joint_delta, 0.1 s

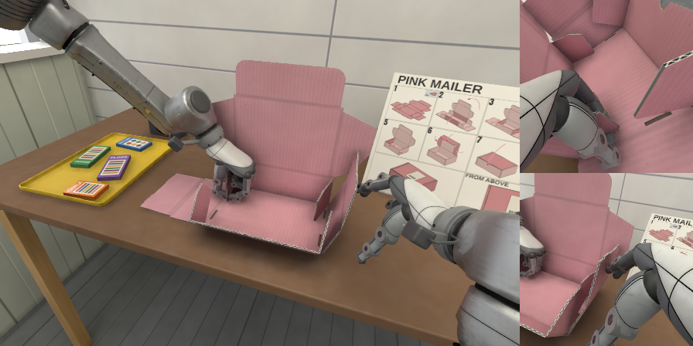R joints 1 64 -41 114 -12 -10 92, 522 -264 104, 26 52 -81, 92 13 38, 104, tips 9 -10 133, 25 112 135, 7 113 135, -11 43 71. L joints 76 31 -118 71 -26 17 103, 605 17 2, -1 5 -100, -18 98 5, 1, tips 17 -30 120, 22 -45 118, 7 -48 68, -11 -47 60. Torso joints 801. Base. Camera 122 -234 411, 79 31 -52, 38 -92 3

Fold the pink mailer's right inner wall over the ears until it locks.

R414379593465422597427500t500500500i500500500m499500500r500500500 L470493519475500506472499t502474493i503513491m500500500r500500500 T499
